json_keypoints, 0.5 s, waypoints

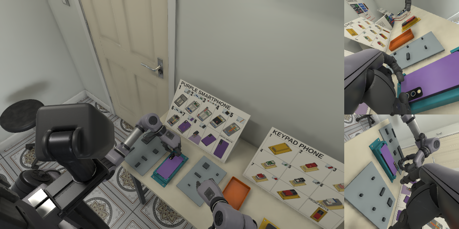R 482 -162 142, 57 3 -82, 8 99 8, 72, tips 15 -13 123, 26 105 125, 5 44 74, -11 40 66, -27 38 59. L 563 99 52, 0 -20 -98, -20 96 -20, 11, tips 15 -28 109, 22 -64 110, 5 -44 74, -11 -40 66, -27 -37 60. Base. Camera 131 -240 1021, 50 41 -76, 64 -77 1
{"right": {"points": [412.8, -165.1, 240.7, 478.1, -207.7, 138.6, 485.2, -116.4, 146.4], "thumb": [14.9, -12.6, 122.9], "index": [25.8, 104.7, 124.7], "middle": [5.0, 43.7, 73.9], "ring": [-11.3, 40.1, 65.6], "little": [-27.1, 37.7, 59.4]}, "left": {"points": [562.2, 123.2, 169.4, 559.5, 113.5, 48.8, 565.8, 84.2, 54.9], "thumb": [15.4, -28.4, 108.8], "index": [22.5, -64.4, 109.8], "middle": [5.0, -43.6, 74.2], "ring": [-11.3, -40.0, 66.1], "little": [-27.0, -37.4, 59.6]}, "base": [0.0, 0.0, 0.000]}

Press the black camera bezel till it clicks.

{"right": {"points": [412.7, -164.5, 241.3, 478.0, -206.8, 139.2, 485.0, -116.0, 147.0], "thumb": [15.6, -11.8, 122.4], "index": [25.8, 104.4, 124.6], "middle": [5.0, 43.6, 73.6], "ring": [-11.5, 40.1, 65.3], "little": [-27.1, 37.6, 59.5]}, "left": {"points": [508.7, 144.6, 207.5, 533.7, 152.4, 88.1, 540.7, 107.0, 95.7], "thumb": [15.4, -15.8, 108.8], "index": [23.6, -76.3, 109.8], "middle": [5.0, -43.6, 74.3], "ring": [-11.3, -40.0, 66.2], "little": [-27.0, -37.4, 59.7]}, "base": [-0.1, 0.6, 0.000]}
